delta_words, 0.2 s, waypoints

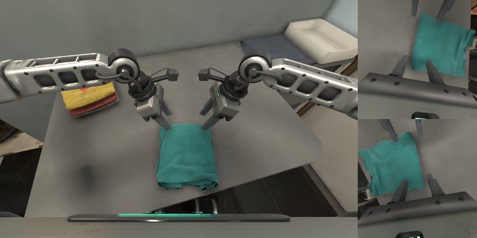R 84 398 267, -41 91 -8, 0 9 100, 50. L -36 398 266, 41 91 -8, 0 -9 -100, 50. Base. Head 0 56. Camera 1245, 0 83 56, 100 0 0

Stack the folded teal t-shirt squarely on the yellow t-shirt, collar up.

R down 13 L left 1 down 14 tipaway 0 E500499
